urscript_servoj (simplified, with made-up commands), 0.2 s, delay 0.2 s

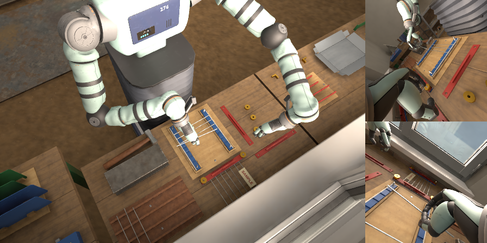R joints 29 22 -46 115 34 -104 103, 433 -39 91, 3 22 -98, 99 -13 0, 0, tips 14 33 90, 16 43 92, 5 37 53. L joints 63 40 -53 50 135 -93 -63, 558 204 97, 0 0 -100, 21 98 0, 19, tips 14 -17 91, 14 -61 92, 5 -36 62. Torso joints 251. Base. Camera 709 -263 1001, -37 22 -90, 52 85 0
right: servoj([0.5054, 0.3762, -0.8038, 2.0004, 0.5973, -1.8146, 1.8009])
right: rq_move(255)
right: set_thumb([0.014, 0.033, 0.090])
right: set_index([0.016, 0.043, 0.092])
right: set_middle([0.005, 0.037, 0.053])
left: servoj([1.0942, 0.6928, -0.9336, 0.8764, 2.3481, -1.6183, -1.1021])
left: rq_move(195)
left: set_thumb([0.014, -0.017, 0.091])
left: set_index([0.014, -0.061, 0.092])
left: set_middle([0.005, -0.036, 0.062])
set_torso([0.251])
set_base([0.000, 0.000, 0.0000])

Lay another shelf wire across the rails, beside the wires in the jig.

right: servoj([0.5090, 0.3771, -0.9198, 1.8972, 0.5027, -1.5872, 1.7050])
right: set_thumb([0.017, 0.051, 0.077])
right: set_index([0.020, 0.026, 0.078])
left: servoj([1.0944, 0.6939, -0.9335, 0.8782, 2.3482, -1.6181, -1.1009])
left: set_thumb([0.014, -0.016, 0.091])
set_base([0.000, 0.000, 0.0002])
